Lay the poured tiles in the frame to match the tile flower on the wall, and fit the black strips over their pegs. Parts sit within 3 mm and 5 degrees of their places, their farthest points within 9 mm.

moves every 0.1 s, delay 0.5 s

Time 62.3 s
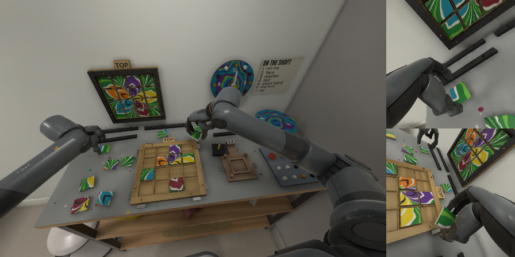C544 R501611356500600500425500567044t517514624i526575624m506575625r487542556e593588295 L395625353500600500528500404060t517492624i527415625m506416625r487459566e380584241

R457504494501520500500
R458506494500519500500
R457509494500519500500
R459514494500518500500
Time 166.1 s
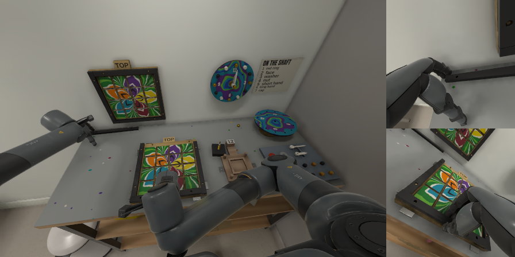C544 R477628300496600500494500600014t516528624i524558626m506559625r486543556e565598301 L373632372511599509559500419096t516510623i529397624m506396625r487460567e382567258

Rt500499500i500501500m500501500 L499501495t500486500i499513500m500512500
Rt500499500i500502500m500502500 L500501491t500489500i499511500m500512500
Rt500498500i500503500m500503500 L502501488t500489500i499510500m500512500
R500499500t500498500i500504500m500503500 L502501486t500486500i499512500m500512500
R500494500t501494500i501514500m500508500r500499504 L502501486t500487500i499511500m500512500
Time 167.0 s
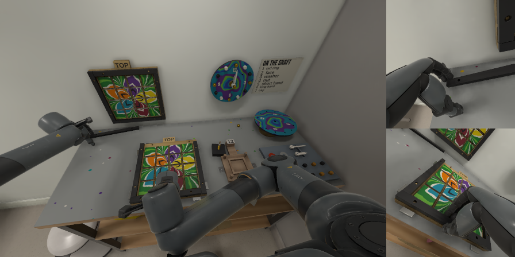C544 R477628300496600500494500600019t516525624i525560626m506561625r486543556e565598301 L373632368511599509559501419060t517490624i527416625m506412624r487460567e379566253

R500506506r500501503e502496503 L500500494m500501500
R502498501t500501500i500499500 L498495498t501494499i500504499m500503500r500500498
R504491502r500500501 L498491503t501489498i500506499m500505499r500500497
R513486509 L502490507500501501500t500499500i500499500m500502500r500500501
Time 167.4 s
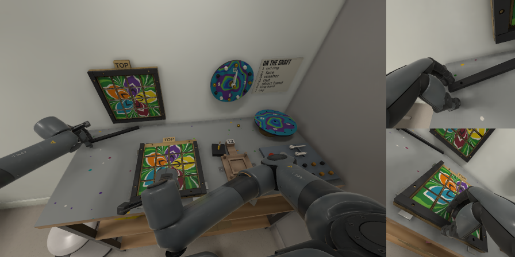C544 R476626302497600500494500600032t516521624i526571624m506569624r487540562e564597302 L374632363511599509559501419036t517479624i526427625m506425624r487460567e377566249

R525486516 L509491507499502501500r500500502e502496508
R535486522 L518489510498504503500e504496513
R541486527 L525488514498505504500t500503500i500499500e506498516
R542486529e547489483 L528492516498505504500e508501519
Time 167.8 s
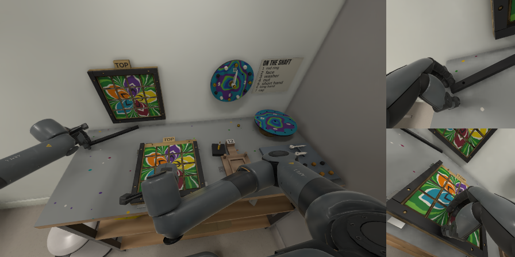C544 R477625307498600500494500600030t517523623i526570625m506570624r487541566e565595304 L373631360511599509559501419028t517475623i525432625m506429624r487460566e376564247

R541486529e536518464 L528496518497505504500t500501500
R541487529e523537452 L527499519497505504500
R545489529e519531454 L526500520498505504500
R546490530e522511466 L520502516499504504500
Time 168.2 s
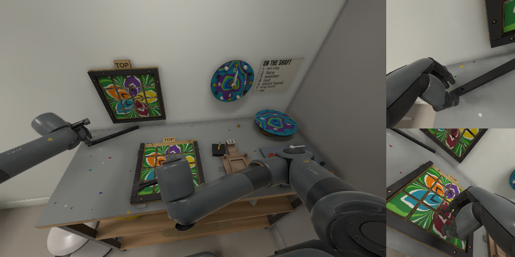C544 R488620314498600500494500600029t517524623i526570625m506570624r487540567e582589302 L378627364508599506555501417028t517475624i526430625m506431624r487460567e378563252

R545490530 L513501511499503503500
R544490530 L506500506
R544490529
R538493525
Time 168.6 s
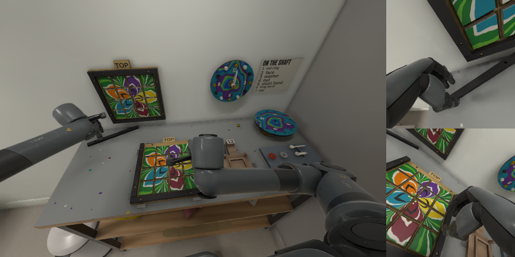C544 R504614325498600500494500600029t517524623i526570625m506570624r487540567e592596289 L389625371504600503550500413029t517476623i526430625m506431624r487460567e381564259

R531496520501501500500 L500500499
R519495512
R506492504
R500494501
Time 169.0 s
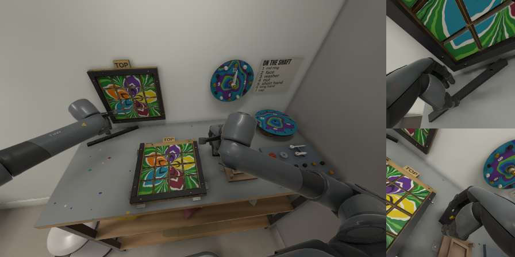C544 R527609340499600500494500600029t517524623i526570625m506570624r487540567e605594274 L395626376499600500546501411029t517476624i526430625m506431624r487460567e385565265

R499497500
hold
hold
L500506498501498500500
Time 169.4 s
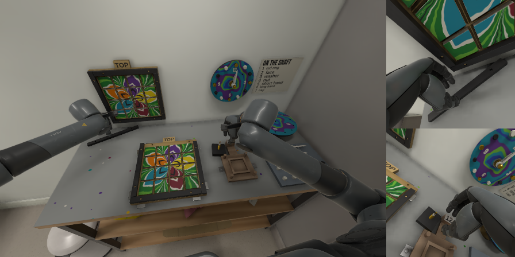C544 R538606347498600500494500600029t517524623i526570625m506570624r487540567e608592272 L395626376499600501546501411029t517476624i526430625m506431624r487460567e385565265

L500511497501496500500
L501514497501496500500
L501513498501497500500
L501511499500498500500
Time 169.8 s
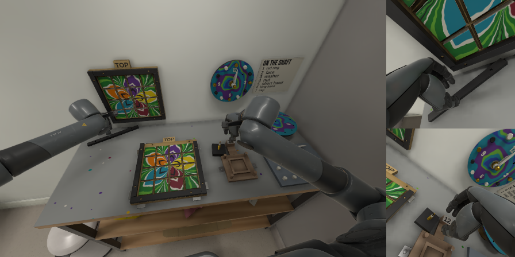C544 R538605347499600500495500600029t517524623i526570625m506570624r487540567e608592272 L395626376500600501546501411029t517476624i526430625m506431624r487460567e385565265

L500507500
L500503500
hold
hold
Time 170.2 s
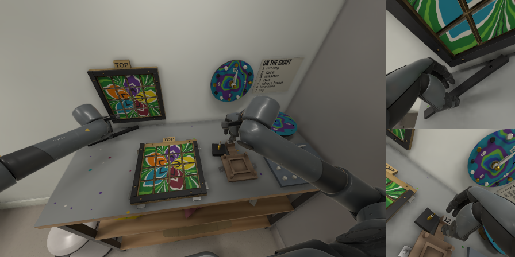C544 R538605347499600500495500600029t517524623i526570625m506570624r487540567e608592272 L395631375500600502551502414029t517476624i526430625m506431624r487460567e386568265

Lt500497500i500503500m500502500
Lt500495500i500505500m500504500
L500501500
Lt500495500i500505500m500504500
Lt500495500i500505500m500504500
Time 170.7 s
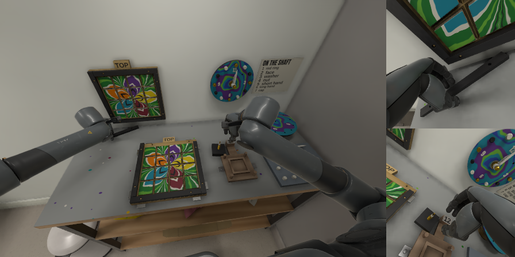C544 R538605347499600500495500600029t517524623i526570625m506570624r487540567e608592272 L395632375500600502551502414029t517476623i526431625m506431624r487460567e386569265

Lt500495500i500505500m500504500
Lt501494500i499506500m500504501
Lt501499500i500501500m500504501
L500500499m500502500
L500499499t501493498i500503498r500500499
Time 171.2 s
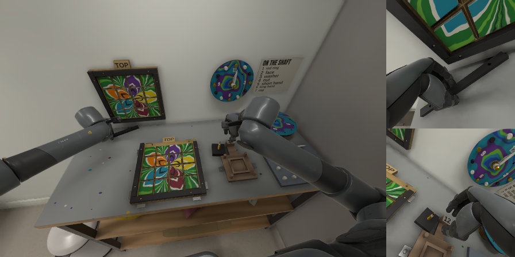C544 R538605347499600500495500600029t517524623i526570625m506570624r487540567e608592272 L395632375500600502551502414021t516473624i525435625m506435624r487460567e386569265

L501496495t501489497i500506498m500503498r500500497
L503492489t501486496i499507498m500504497
L509488478500501500500r500500497
L516485468500502500500t501488497r500500497
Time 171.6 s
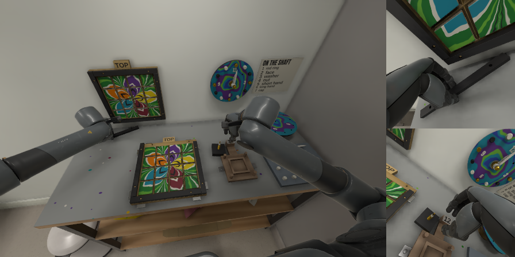C544 R538605347499600500495500600029t517524623i526570625m506570624r487540567e608592272 L395632375500600502551502414016t516472624i525439625m506439626r487460567e386569265

L528484466500504500500m500505498r500500497e486487479
L539485471500506500500r500500497e491487487
L547488480499508500500e498495498
L552490488499509499500r500500497e503501506
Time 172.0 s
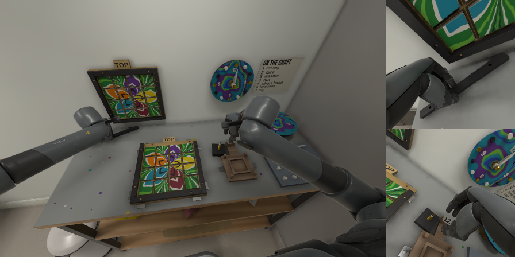C544 R538605347499600500495500600029t517524623i526570625m506570624r487540567e608592272 L397630371499600502551502414014t516470624i525439625m506439624r487460564e383567260

L555493494499509499500e508505514
L555495498499509500500e512506520
L555496502499509500500r500499498e516507525
L555497505499510499500e519509526
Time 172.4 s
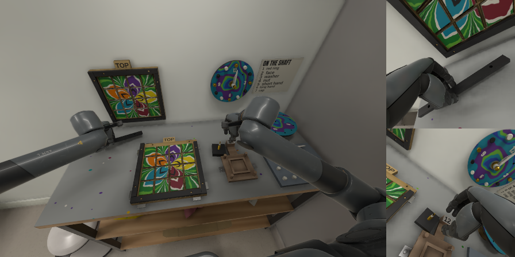C544 R538605347499600500495500600029t517524623i526570625m506570624r487540567e608592272 L410624358499600503545503411014t516470624i525439625m506439624r487460561e379563255

L554499506499510499500e522509527
L553499507500509500500r500498499e524507527
L550501508500508500500e525506526
L545502507500508500500e524505522
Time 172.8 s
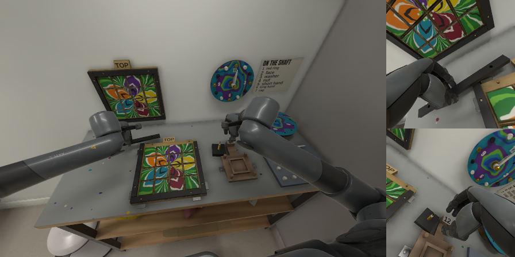C544 R538605347499600500495500600029t517524623i526570625m506570624r487540567e608592272 L434621356500600502532502405014t516470624i525439625m506439624r487460558e384566263

L532503505501506500500e517504514
L518503503501503499500
L507502501500501499500
hold
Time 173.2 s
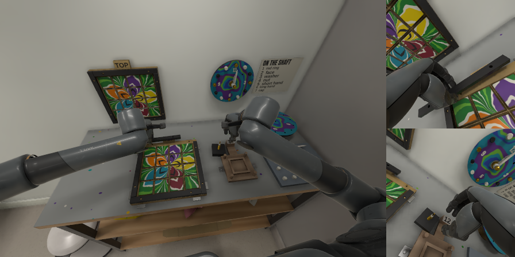C544 R538605347499600500495500600029t517524623i526570625m506570624r487540567e608592272 L458620358500600501519501402014t516470624i525439625m506439624r487458556e394569274

L500500500
hold
L500500500
L500503501501500497500
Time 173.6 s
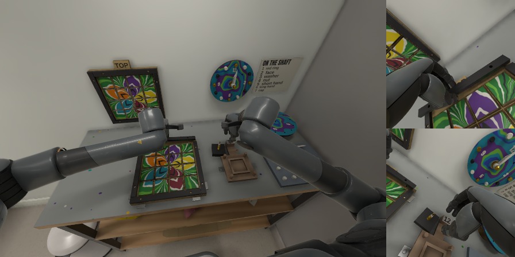C544 R538605347499600500495500600029t517524623i526570625m506570624r487540567e608592272 L469622360501600501512501401014t516470624i525439625m506439624r486457556e400571279

L500507501501499495500
R500500500 L500507501500499496500
L500506500500500498500
hold
L500501500
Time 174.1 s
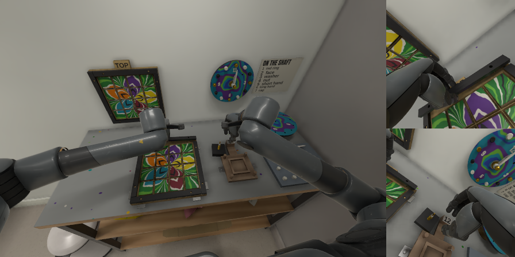C544 R538605347499600500495500600029t517524623i526570625m506570624r487540567e608592272 L470622360501600501511501401014t516470624i525439625m506439624r486457556e400571279

hold
hold
L500501500
L500502500
